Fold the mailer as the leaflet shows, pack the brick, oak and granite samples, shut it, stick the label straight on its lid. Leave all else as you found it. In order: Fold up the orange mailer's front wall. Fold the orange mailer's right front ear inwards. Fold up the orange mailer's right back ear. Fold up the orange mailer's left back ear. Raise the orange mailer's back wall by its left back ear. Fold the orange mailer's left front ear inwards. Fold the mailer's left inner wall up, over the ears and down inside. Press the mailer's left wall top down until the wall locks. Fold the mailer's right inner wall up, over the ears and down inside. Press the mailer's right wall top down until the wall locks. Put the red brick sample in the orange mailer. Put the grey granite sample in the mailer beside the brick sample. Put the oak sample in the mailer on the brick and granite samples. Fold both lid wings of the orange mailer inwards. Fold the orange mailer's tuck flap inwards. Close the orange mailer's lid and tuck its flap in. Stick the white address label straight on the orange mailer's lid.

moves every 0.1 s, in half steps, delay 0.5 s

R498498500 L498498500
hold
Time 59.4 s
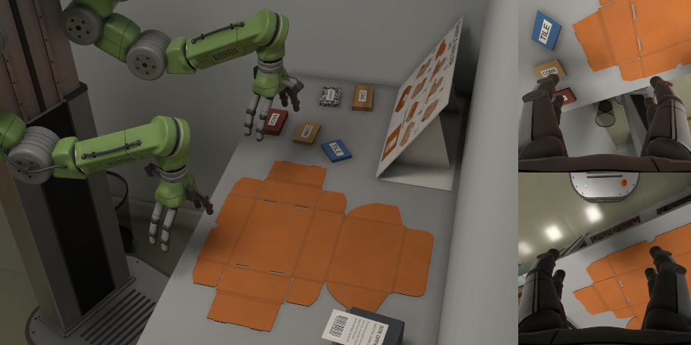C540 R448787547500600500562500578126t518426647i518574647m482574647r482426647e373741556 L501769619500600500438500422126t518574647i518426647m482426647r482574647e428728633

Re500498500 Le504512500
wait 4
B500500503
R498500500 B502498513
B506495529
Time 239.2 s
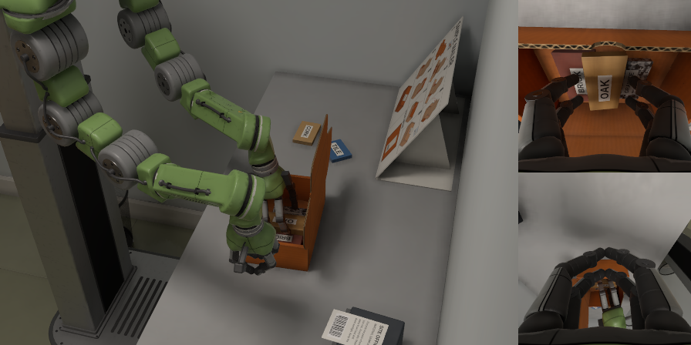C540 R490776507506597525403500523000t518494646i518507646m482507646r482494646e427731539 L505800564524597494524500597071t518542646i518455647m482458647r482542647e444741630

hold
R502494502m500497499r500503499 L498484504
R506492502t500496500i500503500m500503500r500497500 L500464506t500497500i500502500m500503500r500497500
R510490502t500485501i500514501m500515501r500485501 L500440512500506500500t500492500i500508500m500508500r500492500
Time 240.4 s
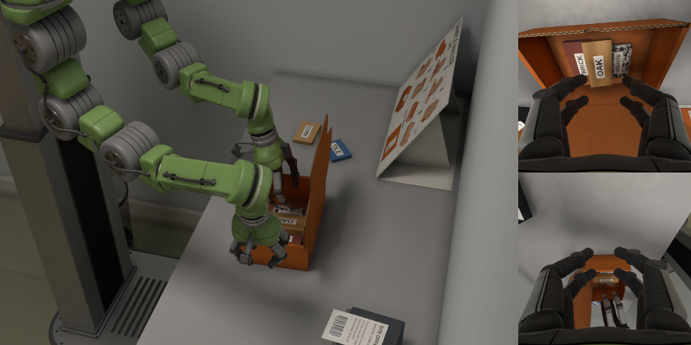C540 R494771507506597525403500523034t518474647i518524647m482525647r482476647e430725538 L506782569523597491535500594047t518530646i518468647m482468647r482532647e443735634

R522490500 L527478568502554500500
R522492502t500501500m500499500r500501500 L533482566500554500500
R522494504500502500500 L540482562500556500500t500501500
R522494502r500501500 L544482562500556500500
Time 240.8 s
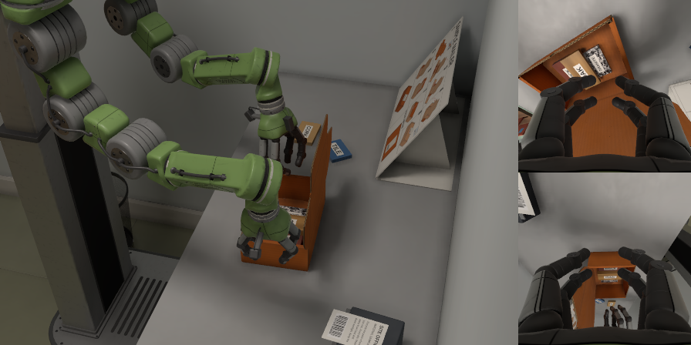C540 R498768508505597525403499523040t518472646i518528647m482528647r482472647e434723536 L508775584518597482570501571026t518522645i518480645m482481645r482520644e441737644

R522496502 L546484560500554500500
R522498502 L550484558500554500500
R522498502 L554484550500552498500
R520498502 L562486524500538498500
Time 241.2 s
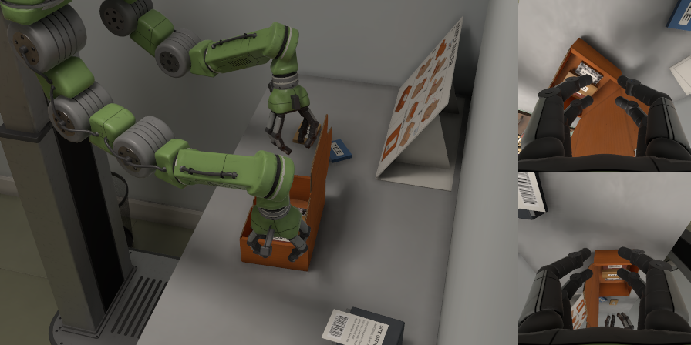C540 R504766507505597525403499523038t518473647i518527647m482527647r482473647e439720535 L515770600508597475595501532036t518526647i518474647m482474647r482526646e447735649

R516498502 L564492498502522498500
R510498502 L550494488502510498500
R504498500 L528496488
R500496500 L510498492
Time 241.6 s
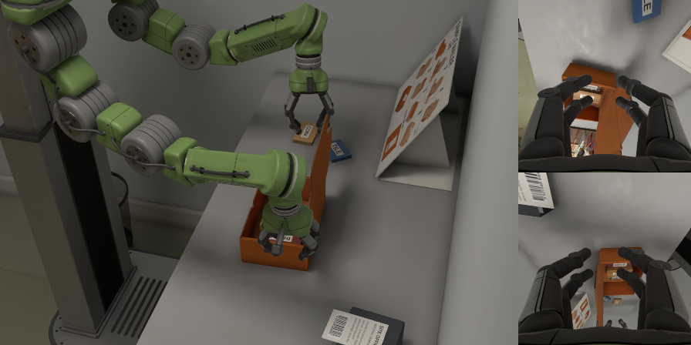C540 R509766508505597525403499524038t518473647i518527647m482527647r482473647e442719534 L524767611498596474600501496037t518526646i518474647m482474647r482526646e455731650

hold
hold
hold
hold
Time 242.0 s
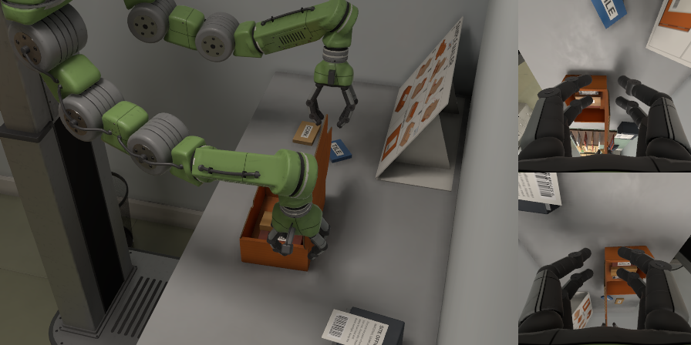C540 R513766508505597525403499524038t518473647i518527647m482527647r482473647e445718533 L537766613493597475597501476037t518526646i518474647m482474647r482526646e469725648

hold
hold
R498498504 L498500502
hold
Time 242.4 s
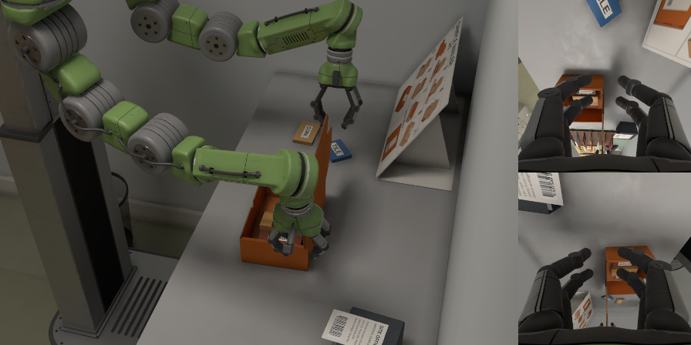C540 R513766508506597525403499524038t518473647i518527647m482527647r482473647e445718533 L538766612493597475597500476037t518526646i518474647m482474647r482526646e470725648

hold
hold
R498498508500498500500t500503499i500496499m500497499r500503499 L494498494500498500500t500498500i500504499m500503499r500497500
R500500518t500509497i500486496m500487496r500513496 L490496482t500491498i500514496m500514496r500487497
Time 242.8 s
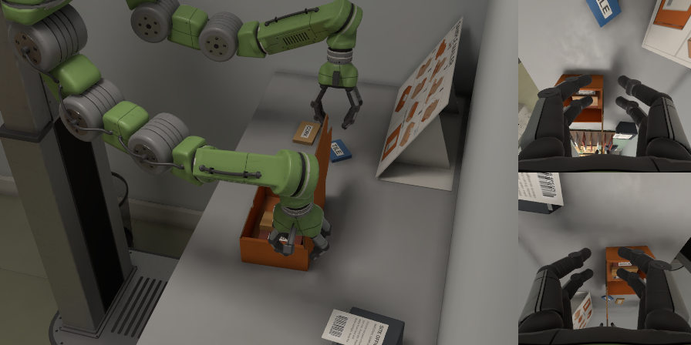C540 R513766508506597525403499524038t518473647i518527647m482527647r482473647e445718533 L539766612494597475597500476037t518526646i518474647m482474647r482526646e470725648

R504500532t500505500i500495500m500495500r500505500 L486496468t500496500i500505500m500505500r500496500
R508498542t500508498i500488497m500488497r500512497 L486498458t500493499i500509498m500509498r500491498
R510498550t500498502i500502502m500502502r500498502 L486500454498500500500t500483494i500522491m500522491r500478491
R510498550t500502501i500497501m500498501r500502501 L486500454t500498501i500502501m500501501r500498501
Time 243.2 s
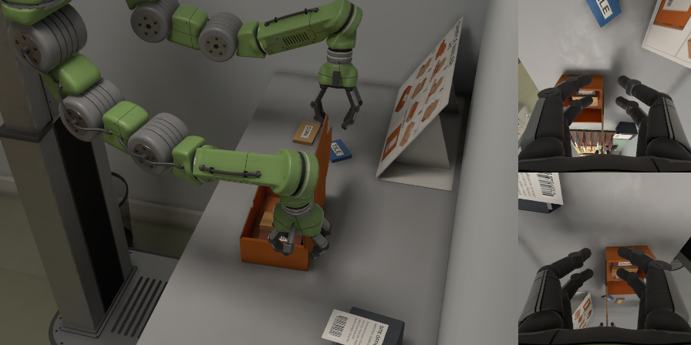C540 R513766508506597525403499524038t518473647i518527647m482527647r482473647e445718533 L538766612494597475597500476037t518526646i518474647m482474647r482526646e470725648

R506498542t500502501m500499502r500501502 L488498464t500500502i500497503m500497503r500502503
R504496530t500505500i500496500 L490496474t500502501i500497502m500499501r500500501
R502498516t500505500i500495500m500495500r500504500 L494498484t500485493i500520490m500521490r500479490
Rt500504500i500495500m500495500r500505500 Lt500473485i500537476m500537477r500463476
